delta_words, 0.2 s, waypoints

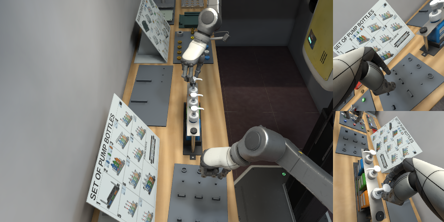R 84 695 894, 0 100 0, -69 0 -73, 19, tips 16 33 134, 25 69 135, 7 68 135, -11 46 61. L 119 747 472, 0 100 0, 95 0 -30, 12, tips 15 -31 134, 16 -71 136, 7 -47 80, -11 -44 71. Base. Camera 1760, -3 70 71, 100 4 0

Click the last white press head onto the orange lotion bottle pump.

R right 2 down 4 near 4 tipaway 0 close 15t499508498i500496499m500496498r500499501 L right 0 close 1t500500500i500501500m500500500r500500500 B500500500
